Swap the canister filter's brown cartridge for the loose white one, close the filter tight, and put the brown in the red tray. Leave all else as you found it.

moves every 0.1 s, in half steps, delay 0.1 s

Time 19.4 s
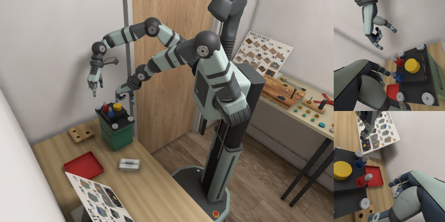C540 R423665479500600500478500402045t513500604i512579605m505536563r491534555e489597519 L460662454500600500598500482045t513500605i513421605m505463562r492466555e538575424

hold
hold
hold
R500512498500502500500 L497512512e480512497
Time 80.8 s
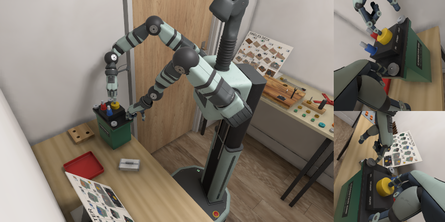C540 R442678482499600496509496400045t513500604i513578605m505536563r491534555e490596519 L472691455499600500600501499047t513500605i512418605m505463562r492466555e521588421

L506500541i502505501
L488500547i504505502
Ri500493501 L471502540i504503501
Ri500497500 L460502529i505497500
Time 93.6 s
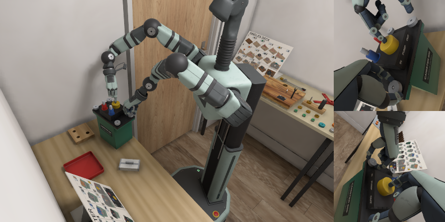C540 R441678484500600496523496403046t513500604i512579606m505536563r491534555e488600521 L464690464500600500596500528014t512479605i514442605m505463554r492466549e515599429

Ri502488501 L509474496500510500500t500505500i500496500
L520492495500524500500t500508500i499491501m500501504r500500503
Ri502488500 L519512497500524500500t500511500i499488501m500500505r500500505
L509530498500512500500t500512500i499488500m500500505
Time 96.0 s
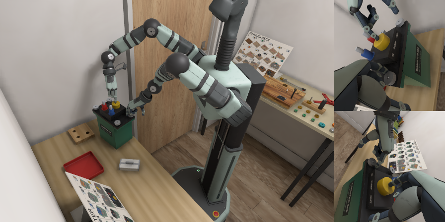C540 R441678484500600496523496403046t513500604i513579606m505536563r491534555e488600521 L470691463501600500599499514047t512500605i515418605m505464562r492466555e515596425

Ri501489500 L533500492
L532500512i498504501
L526500529
L511500540i501506501
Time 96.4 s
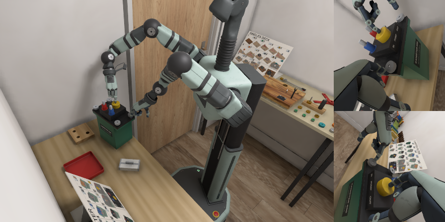C540 R441678484500600496523496403045t513500604i513578605m505536563r491534555e488600521 L477691462500600500599500514047t512500605i510418605m505464562r492466555e517594424

L489500543
L469500531i503500500
Ri502492502 L460502512i503496500
L456502487i502493500
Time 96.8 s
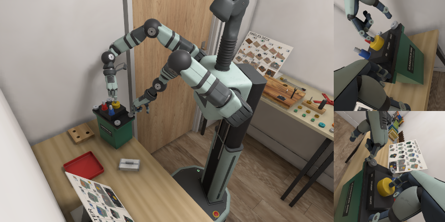C540 R442679484500600496523496403045t513500604i512579604m505536563r491534555e488600521 L474691469501600500599499514042t512500605i513429606m505464562r492466555e517596429

L459500465i501491499
Ri503488502 L470500462i499492499
L485500478i499495499
Ri502488502 Li499500500
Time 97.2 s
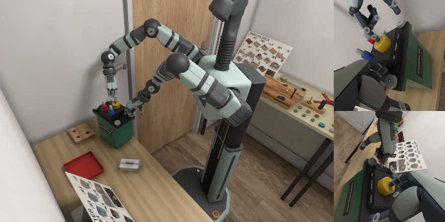C540 R441678484500600496523496403046t513500604i513579605m505536563r491534555e488600521 L467691464501600500599499514046t512500605i514420605m505464562r492466555e515597425

Ri501489501 Li499502500
L500500500
L508500492
L526500480
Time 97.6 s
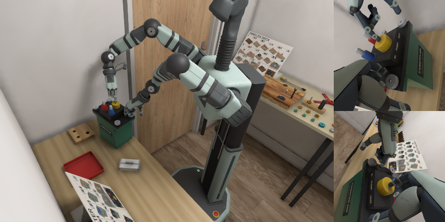C540 R441678484500600496523496403046t513500604i513579606m505536563r491534555e488600521 L467691464501600500599499514045t512500605i513421605m505464562r492466555e515597425

L538500479
L541500492
L534500511
L524500529
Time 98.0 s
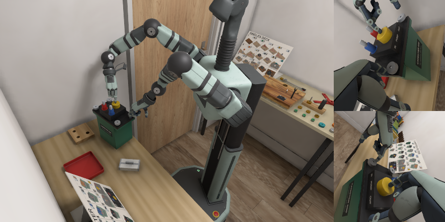C540 R441678484500600496523496403045t513500604i513578606m505536563r491534555e488600521 L475691461500600500599500514047t512500605i512419605m505464562r492466555e517594423

L509500539i501504501
L489500543i503503501
Ri502491501 L471502532
Ri502491501 L460502511i503496500e488516499
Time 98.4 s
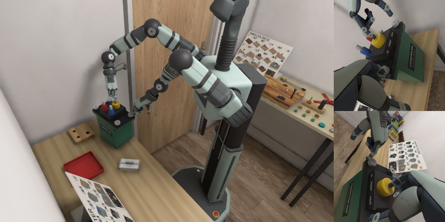C540 R442678484500600496523496403045t513500604i512578605m505536563r491534555e488600521 L476691468501600500599499514043t512500605i512427606m505464562r492466555e518594429

L462502488i502493500e487512484
L473500468i501494499
L491500461i499494499
L510500459i498496499
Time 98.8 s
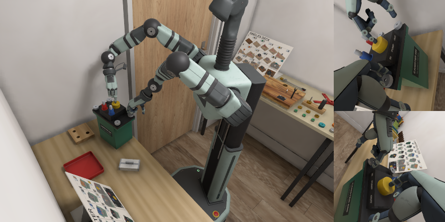C540 R441679484500600496523496403046t513500604i513580605m505536563r491534555e488600521 L470691466501600500599499514045t512500605i516421606m505464562r492466555e516596427

Ri502488501 L524500469
L534500488i498502500
L534500511i498504500
L526500529i499504500
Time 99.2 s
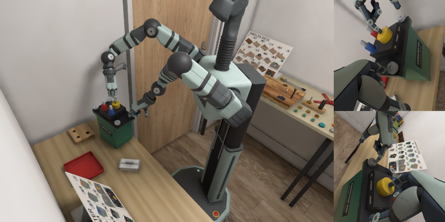C540 R441678484500600496523496403045t513500604i513578605m505536563r491534555e488600521 L475691461500600500599500514048t512500605i512417604m505464562r492466555e517594423

Ri501490501 L509500539i501506501
L489500543
Ri501491501 L469502531i503500501
L458502512i503496500
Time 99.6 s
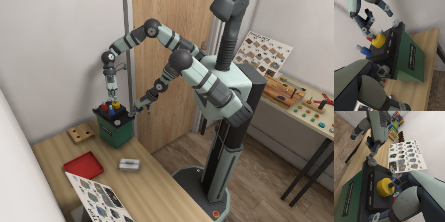C540 R442678484500600496523496403045t513500604i512577605m505536563r491534555e488600521 L476691468501600500599499514043t512500605i511427606m505464562r492466555e518594429

Ri502491502 L462502488i502493500
Ri503490502 L473500468i500492499
Ri502488502 L491500461i499494499
L509500457i499495499
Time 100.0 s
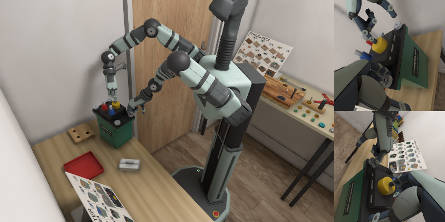C540 R441679485500600496523496403046t513500604i513581605m505536563r491534555e488600522 L470691466501600500599499513045t512500605i515421606m505464562r492466555e516596427

L525500467
Ri502487501 L534500486i498503501
L532498510i498504501
L526500529i498507501
